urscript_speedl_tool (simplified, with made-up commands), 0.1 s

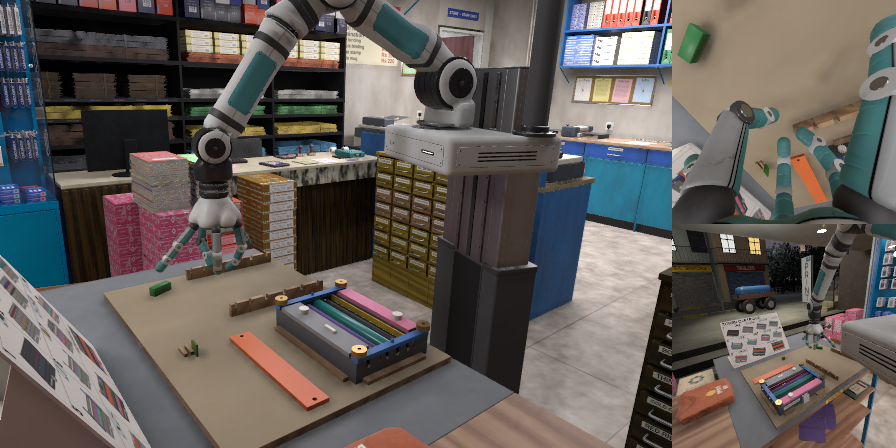R -244 377 988, 1 100 0, 77 -1 -64, 31, tips 0 -23 147, 112 -37 129, 14 19 147, -14 19 146, -113 -37 129. Base. Camera 485, 1 27 96, 100 -2 0

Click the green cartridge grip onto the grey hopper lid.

speedl(in_tool([-0.071, -0.253, -0.001, 0.02, 0.03, -0.33]), a=5)
rq_move(206)
set_thumb([0.000, 0.000, 0.000])
set_index([0.000, 0.000, 0.000])
set_middle([0.000, 0.000, 0.000])
set_ring([0.000, 0.000, 0.000])
set_little([0.000, 0.000, 0.000])
set_base([0.000, 0.000, 0.00])
